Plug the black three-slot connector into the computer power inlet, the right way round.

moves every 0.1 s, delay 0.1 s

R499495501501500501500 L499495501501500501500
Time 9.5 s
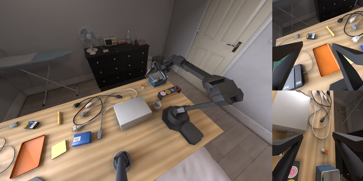C547 R521609382432573494451461578066 L335610273482564575597526501066

R492498501506495499500 L503499507501501500500
R482503502513488497496 L510504517501502498500
R469509502521477494500 L520510531500505495500
R457514502529467491495 L530514545500508494500
R448519502535458489500 L536512557500511494500
R441523501539451488497 L540508568502513494500
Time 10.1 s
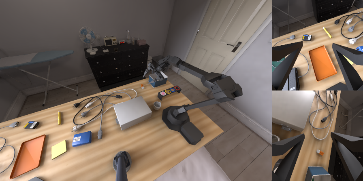C547 R514613382439579494434453559059 L340613280488565575598520498066

R437525501541447489500 L543507574502513494500
R436525501541444490497 L543506578502513493500
R435524502540442491500 L545507579501513493500
R436522503539441491500 L545508579500513493500
R436522503539441492500 L546508578499512493500
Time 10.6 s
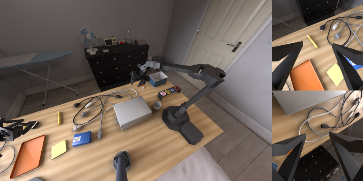C547 R492626381456590500413458473053 L356620307508566575598510480066

R437521502538441493500 L547509578499512493500
R440519502535443495500 L547510577498512492500
R444516502532447496500 L548510577497512492500
R452511502527455497500 L548510576497512492500
R459507502523463499500 L547509573497512493500
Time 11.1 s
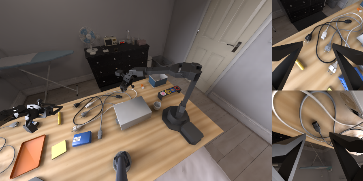C547 R470639382463592511464497407053 L374627336527568568593498464066

R469501501517473500500 L543507567497511495500
R479496501 L538504559497510496500
L532501548498508497500
L525498538500507498500
R492489501 L517494527501505498500
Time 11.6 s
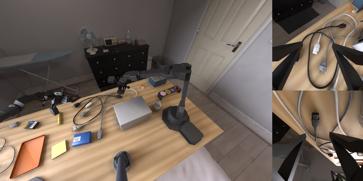C547 R461643382462591517499517402053 L390634362542571557587488451066

L511491517
hold
hold
R492490501502499502496
R489494501503499497500
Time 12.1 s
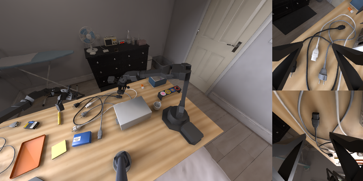C547 R461643382462591517499517402053 L393636366544571555585486449066

R484499501504501491490
R477504501508504484500
R471507501512506479493
R468509502517508477500
R469511503522511478500
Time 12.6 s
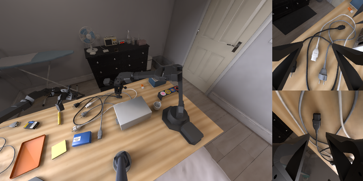C547 R456647383478595523498523403034 L393635366545571555585486449066

R475511505523512482500
R481510506523512487500
R488506507519509492500
R492502508515507496500
R494497506510504499500
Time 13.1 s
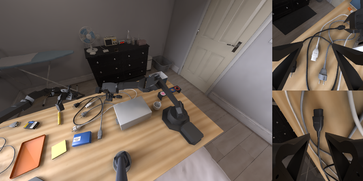C547 R449657384511586550494551414034 L393635366545571555585486449066

R494494505506503501500
R494491502
hold
R494489500502500503500
hold
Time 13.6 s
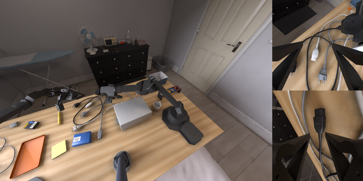C547 R449659386515582555492556418034 L393635366545571555585486449066

R493489499502500503497
R490491500504499504497
R487495502506499504496
R485500504508499504500
R484504506509499504497
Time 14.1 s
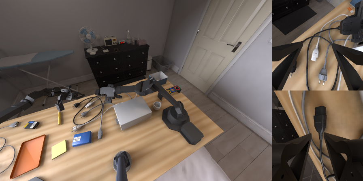C547 R448659386515581557492559419027 L393635366545571555585486449066

R487504510508500504500
R490502512506501504500
R493498512504501505500
R494495511503501505492
R495493510
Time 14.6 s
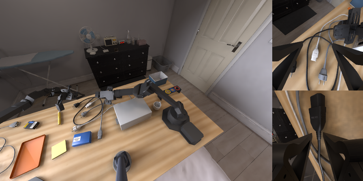C547 R445665389513576563491564424016 L393635366545571555585486449066

hold
hold
hold
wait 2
R498491505501501502484
hold
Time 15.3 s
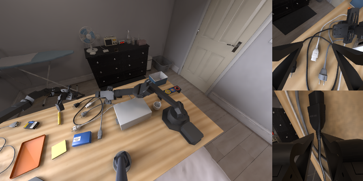C547 R445665390513576564491565424013 L393635367545571555585486449066

hold
hold
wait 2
R497490505501500503510
R497490504501500503513
hold
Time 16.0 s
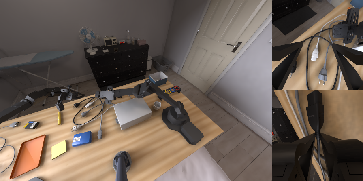C547 R445665390513576563491565424015 L393635367545571555585486449066

hold
R498490503
R498489503
R499485504501501503500
R500481506501501504500
R500481507501501504497
R501481508
R501481508501501504494
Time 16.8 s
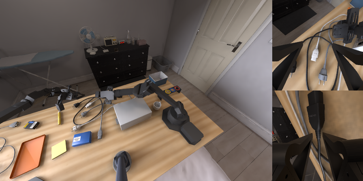C547 R445665390512576564492565424020 L393635367545571555585486449066

R500480508
hold
R498479507502501504484
hold
hold
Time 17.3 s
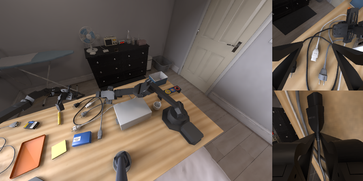C547 R446666391512576564492565424010 L393635367545571555585486449066

hold
R497479505501501505500
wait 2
R496467503
R496458502498501505500 L503488503
R497460500488503504500
R497467499477506505500 L504488504
R499471499467510507500 L508490506504502500500
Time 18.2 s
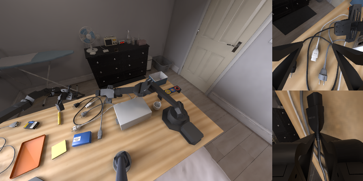C547 R446662389514580558492559420010 L393635367545571555585486449066

R500472498461513510500 L515493509505504500500
R499468496459514514500 L524496512507507499500
R498466493459515517500 L532498514508509499500
R499470491460518520500 L537501516508510498500
R500475489461520522500 L540503517509511498500
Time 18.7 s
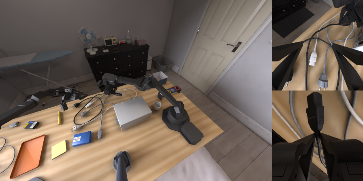C547 R448657386508600501469503405010 L400639369549568554580489441066

R501474488463522524500 L541504517509511498500
R501474489466524526500 L540503517509510498500
R500475489469527527500 L536501516508509497500
R499476489471529528500 L532498515508507498500
R499477490475531528500 L526496513507506498500
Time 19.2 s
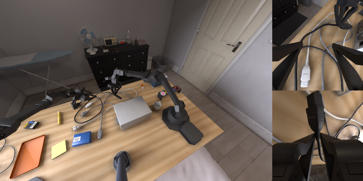C547 R449655381473586457449449431010 L413645374557564551571492430066

R499478491478531526500 L520493510
R499479493482530523500 L514490508505503498500
R499480494486527520500
R500481496490522515500
R501482498494516512500
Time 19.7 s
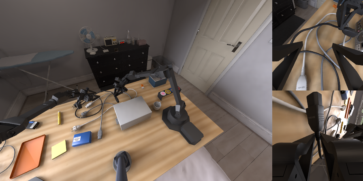C547 R450655376439564454447423465010 L417647376560562551569493428066

R500482501497510508500
hold
R498482505
hold
R498482504
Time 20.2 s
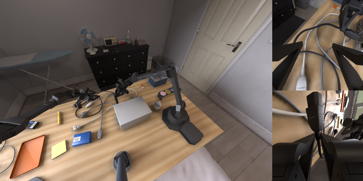C547 R451655375431558457447419475010 L418647376560562551569493428066

R498484497501502502500
R497486490501502499500
R496487483500502497500
R495487478500501497500
R496486480500501499500
R498485486500501500500 L504486504
